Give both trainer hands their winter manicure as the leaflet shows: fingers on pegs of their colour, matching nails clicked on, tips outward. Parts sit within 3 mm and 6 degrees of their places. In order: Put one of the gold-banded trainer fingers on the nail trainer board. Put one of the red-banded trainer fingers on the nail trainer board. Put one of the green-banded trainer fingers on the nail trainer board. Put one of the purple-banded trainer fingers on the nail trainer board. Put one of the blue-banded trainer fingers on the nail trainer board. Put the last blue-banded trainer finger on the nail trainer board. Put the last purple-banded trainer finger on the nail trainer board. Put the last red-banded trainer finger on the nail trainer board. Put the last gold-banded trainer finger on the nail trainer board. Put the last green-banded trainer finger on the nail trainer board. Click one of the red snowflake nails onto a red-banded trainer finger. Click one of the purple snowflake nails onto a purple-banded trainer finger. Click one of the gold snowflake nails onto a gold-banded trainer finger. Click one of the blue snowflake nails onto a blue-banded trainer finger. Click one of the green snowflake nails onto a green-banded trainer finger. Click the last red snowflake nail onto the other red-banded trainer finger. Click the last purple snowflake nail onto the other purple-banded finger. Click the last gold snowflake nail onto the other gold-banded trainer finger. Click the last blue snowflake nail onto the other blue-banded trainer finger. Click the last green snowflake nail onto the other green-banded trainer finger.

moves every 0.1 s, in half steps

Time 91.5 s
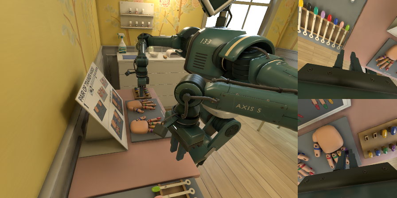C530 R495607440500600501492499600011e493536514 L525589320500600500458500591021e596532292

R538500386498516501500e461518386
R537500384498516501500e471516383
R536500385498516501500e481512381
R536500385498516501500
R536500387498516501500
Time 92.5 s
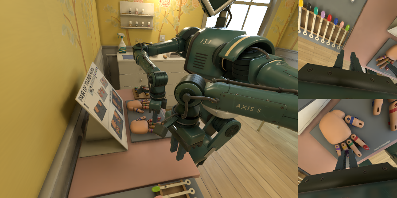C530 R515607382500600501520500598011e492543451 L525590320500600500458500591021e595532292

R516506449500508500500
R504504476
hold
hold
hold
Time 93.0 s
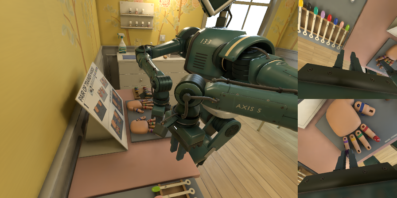C530 R518608372500600501525499597011e496544444 L525590320500600500458500591021e596532292

R500500500
R502502499
R508512499498498501500
R514520498
R513522499500498500500
R504522500
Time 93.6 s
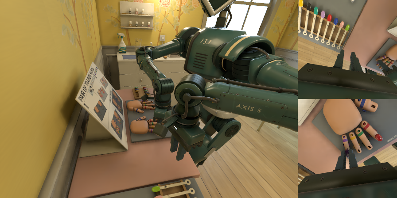C530 R520612372500600500524500597011e496546443 L525590320500600500458500591021e596532292

R500520500
R500516500
R500516500
R500518500
R500516500
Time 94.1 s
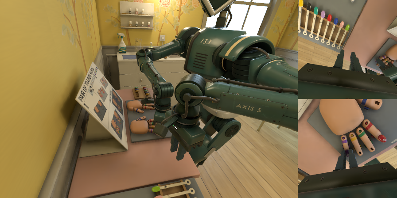C530 R520615372500600500524500597011e497548443 L526589320500600500458500591021e596532292

R498512501
R498502501
R498492501
hold
R500494500
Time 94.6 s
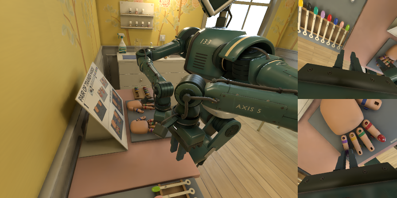C530 R520614372500600500524500597011e497548444 L525590320500600500458500591021e596532292

hold
hold
R498506501
R498510501
R498510501
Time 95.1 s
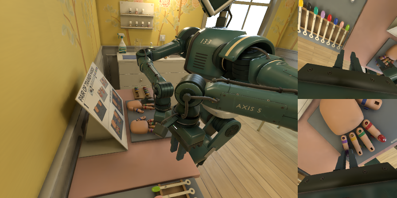C530 R520615372500600500524500597011e497548443 L525589320500600500458500591021e596532292

R498504501500500500510
R498504501500500500508
hold
hold
hold
hold
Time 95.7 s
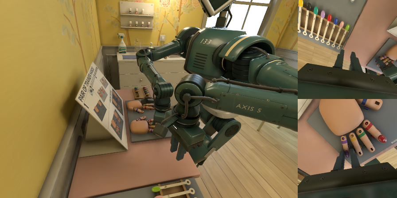C530 R520615372500600500523500597018e497548444 L525590320500600500458500591021e596532292

R500500500
R500480500e496480500
R497460508500498500500
R482458543500494500500
R467472583500490500497
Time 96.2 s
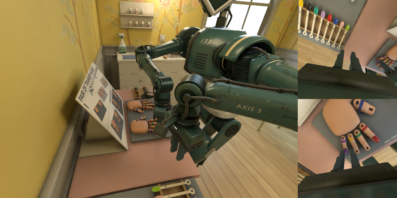C530 R518609376500600500521500598019e494544447 L525590320500600500458500591021e596532292

R457488608499486498500
R455496615501484497500
R456500617502484499500e475486619
R457500618502484499500e485482621
R455500619502486499500e494478623
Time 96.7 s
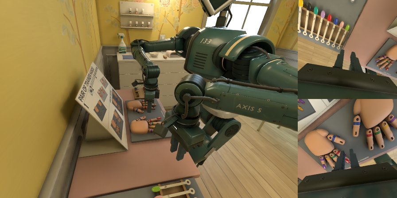C530 R507607406500600499508501600016e486540478 L525590320500600500458500591021e596532292

R455502619502486499500
R456500617502484499500
R456500617502484499500
R456500617500484500500
R456502617500486500500e549482612
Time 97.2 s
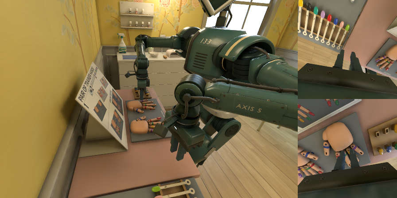C530 R494607437500600499493501600016e492537512 L525590320500600500458500591021e596532292

R454502617502486499500e555482602
R456500617502484499500e561486591
R458500616502484499500e564486583
R461504608502486499500
R470516575500490500500
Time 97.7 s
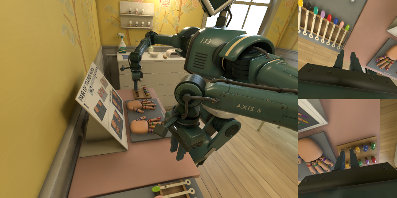C530 R484608465500600499481501598016e509533536 L525590320500600500458500591021e596532292

R484526542
R495520518
hold
hold
hold
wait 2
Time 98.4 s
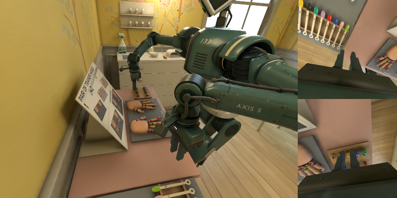C530 R480611473500600500478501598016e512534539 L525590320500600500458500591021e596532292

R501500497
hold
hold
hold
R500508500
R498516501503498501500
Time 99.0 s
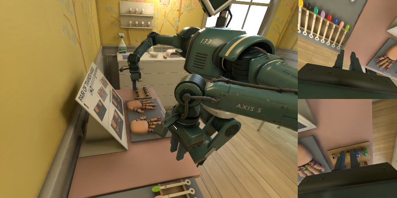C530 R480612473500600500478500598016e511534539 L525590320500600500458500591021e596532292

R501518502
R503516501500500500500
R508510503
R514504502
R519500502
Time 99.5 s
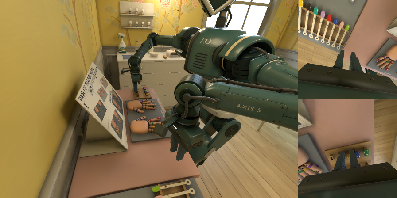C530 R483615473500600500477500597016e511535539 L525590320500600500458500591021e596532292

R518500505
R512500503
R507500501
R503500501
hold
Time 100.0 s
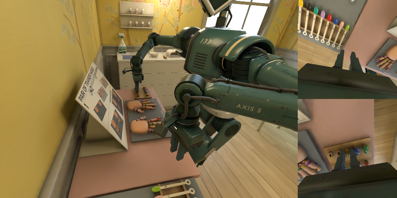C530 R485615474500600500477500597016e513535540 L525590320500600500458500591021e596532292

R500500500500500500484
hold
hold
hold
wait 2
R500488500
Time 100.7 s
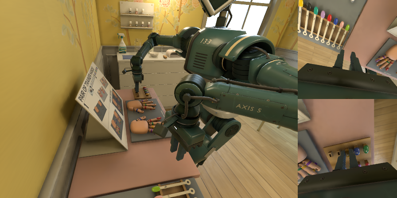C530 R485615474500600500478500597012e513535540 L525590320500600500458500591021e596532292

R503476497
R508466479500502500500
R516462458
R528474426500504500500e453494455
R538492399500508500500e433500429
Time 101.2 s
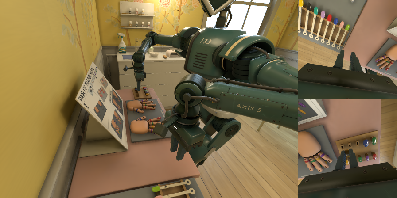C530 R489607465500600500479500598012e508534536 L525589320500600500458500591021e596532292

R544500388500508500500
R545500385500508500500
R545500385498508501500
R544502388498508501500e449512387
R544500388498506501500
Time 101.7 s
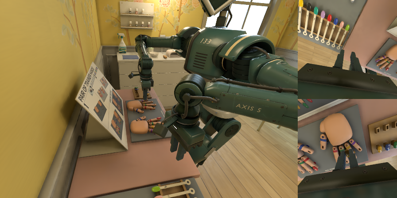C530 R502608432500600501487499599012e491537508 L525589320500600500458500591021e595532292

R544500388500506500500
R545500387499508498500
R545500387498508501500
R545500387498508501500e502510378
R544500388498508501500
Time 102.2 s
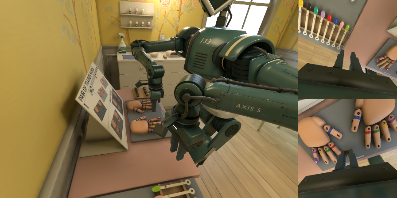C530 R514608402500600501495499600012e486541474 L525590320500600500458500591021e595532292

R543500391498506501500
R541500398498506501500
R532502422498506501500
R521504449
R508504474
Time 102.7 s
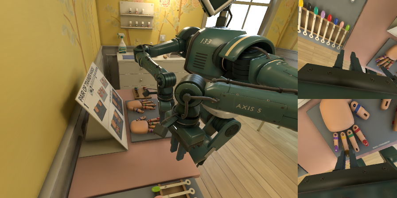C530 R523608382500600501499499600012e493544450 L525590320500600500458500591021e596532292

hold
hold
hold
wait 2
R499500503
hold
